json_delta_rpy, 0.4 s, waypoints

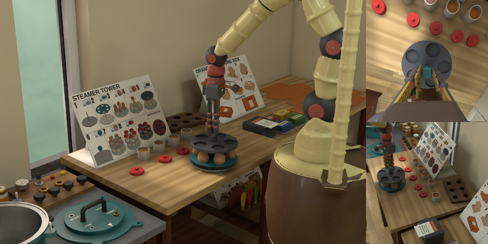R 422 -107 155, 0 0 -100, -13 -99 0, 30. Base. Camera 75 1824 928, 22 -91 -36, -97 -24 0

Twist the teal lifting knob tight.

{"arm": {"position": {"x": -0.1, "y": 0.4, "z": 0.1}, "rotation": {"roll": 0.0, "pitch": 0.0, "yaw": -51.4}, "grip": 0.15}, "base": {"forward": 0.0, "left": -0.2, "turn_left": 0.1}}
